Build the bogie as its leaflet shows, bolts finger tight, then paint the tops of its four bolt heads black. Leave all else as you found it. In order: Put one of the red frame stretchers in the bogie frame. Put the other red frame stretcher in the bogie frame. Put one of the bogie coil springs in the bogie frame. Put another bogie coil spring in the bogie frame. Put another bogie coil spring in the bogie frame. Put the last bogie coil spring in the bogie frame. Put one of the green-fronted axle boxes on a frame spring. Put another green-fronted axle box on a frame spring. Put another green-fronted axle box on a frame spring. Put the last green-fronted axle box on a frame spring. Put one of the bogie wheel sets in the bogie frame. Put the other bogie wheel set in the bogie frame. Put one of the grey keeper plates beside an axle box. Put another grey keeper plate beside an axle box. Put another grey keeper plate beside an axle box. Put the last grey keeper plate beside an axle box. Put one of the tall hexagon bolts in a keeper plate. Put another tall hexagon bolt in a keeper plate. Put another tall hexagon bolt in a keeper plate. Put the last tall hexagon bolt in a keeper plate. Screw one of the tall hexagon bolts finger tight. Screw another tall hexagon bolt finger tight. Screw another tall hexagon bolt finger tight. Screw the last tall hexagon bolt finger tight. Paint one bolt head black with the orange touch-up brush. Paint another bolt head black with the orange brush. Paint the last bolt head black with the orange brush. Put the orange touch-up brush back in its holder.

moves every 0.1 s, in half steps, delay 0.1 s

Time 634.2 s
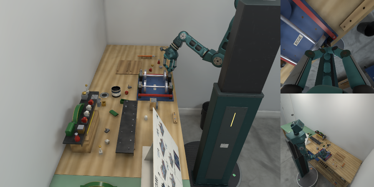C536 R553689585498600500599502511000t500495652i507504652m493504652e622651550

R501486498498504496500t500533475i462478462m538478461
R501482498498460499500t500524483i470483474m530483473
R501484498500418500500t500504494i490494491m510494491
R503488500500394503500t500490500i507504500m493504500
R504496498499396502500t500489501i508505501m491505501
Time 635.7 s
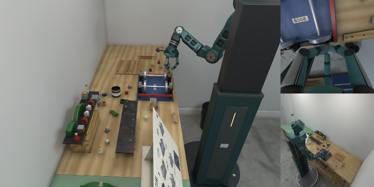C536 R553685585500600500568500573017t500483653i514508652m485509653e614648558

R501508498t500506500i496497500m505497500
Rt500506500
R500506500t500506500i495497500m506497500
R499510502t500506500i495497500m505497500
R500520500498500499500t500506500i495497500m506497500
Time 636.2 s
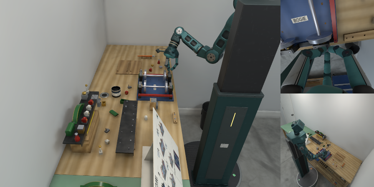C536 R553687585500600500568500573005t500490653i510506653m490506653e615649558

R500528500t500502499i498499499m503498499
R500530500500502500500t500506497i494496497m507496496
R501530498500514500500t500518490i479488486m522487485
R500528500500528497500t500529480i466481471m535480469
R500530500498536496500t500534474i460477460m541477458
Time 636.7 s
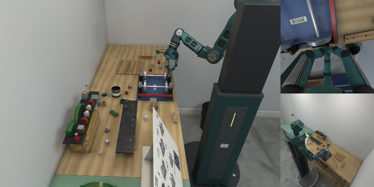C536 R553689585498600500572501569000t500494653i507504653m493504653e616649557

R500530500498538496500
R500530500498538499500
R500530500498538499500
R500530500498540496500
R500530500498540496500
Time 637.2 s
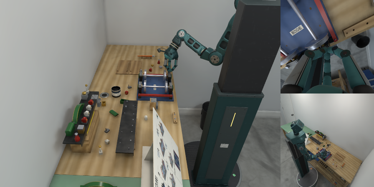C536 R553689585499600500589501546000t500494653i507504653m493504653e619650554

R500530500500540497500
R501530498498540499500
R500530500497540497500
R498526499497538497500
R498506499498526496500
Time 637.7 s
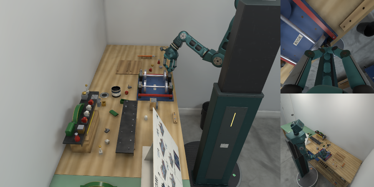C536 R553689585499600500599501515000t500494653i507504653m493504653e622651551

R500488500500504497500t500533474i461478460m540477459
R500484500500460497500t500524482i470482472m531482472
R501484498500418500500t500505494i489494491m510494491
R501484498500394503500t500491500i505503499m494503499
R501490498499394504500t500489501i509505501m491505500
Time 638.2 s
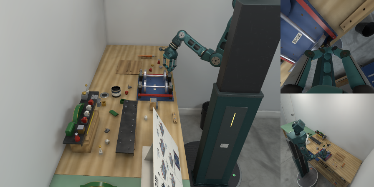C536 R553687585501600500592499540000t500493651i506504651m494504652e618650555

R499494502499430502500
R496494502
R499496502498496499500
hold
R503498500
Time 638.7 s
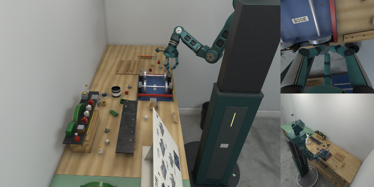C536 R553686585500600500568500573017t500483653i515508653m485508652e614648558

hold
hold
hold
hold
hold
